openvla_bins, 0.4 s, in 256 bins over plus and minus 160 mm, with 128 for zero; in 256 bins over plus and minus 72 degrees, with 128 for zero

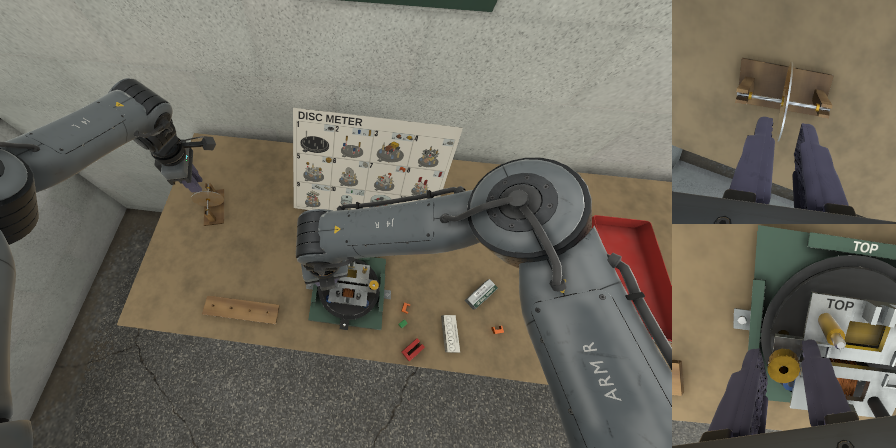R -25 134 745, 0 40 92, 98 -18 7, 30. L -378 -109 807, 0 41 91, 14 90 -40, 20. Base. Head 7 66. Camera 834, 0 -41 -91

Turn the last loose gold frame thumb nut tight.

128 128 128 128 91 45 81 128 128 128 128 128 128 54 128 128 128 128 128
